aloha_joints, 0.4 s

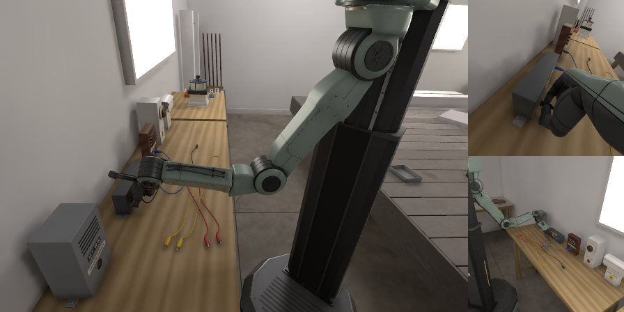R joints 41 25 76 -38 -84 98, 482 -514 35, 26 -24 -94, -69 -73 -1, 0, tips 22 43 128, 25 67 131, 8 54 77, -14 51 68. Torso joints 651. Base. Camera 784 194 627, -67 -57 -49, -66 75 4
[0.712, 0.436, 1.333, -0.660, -1.469, 1.703, 0.00, 0.022, 0.043, 0.128, 0.025, 0.067, 0.131, 0.008, 0.054, 0.077, -0.014, 0.051, 0.068, 0.651, 0.000, 0.000, 0.000]

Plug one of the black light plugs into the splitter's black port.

[0.706, 0.474, 1.275, -0.662, -1.454, 1.718, 0.00, 0.027, 0.069, 0.112, 0.031, 0.040, 0.112, 0.008, 0.054, 0.076, -0.014, 0.051, 0.067, 0.651, 0.000, 0.000, 0.000]
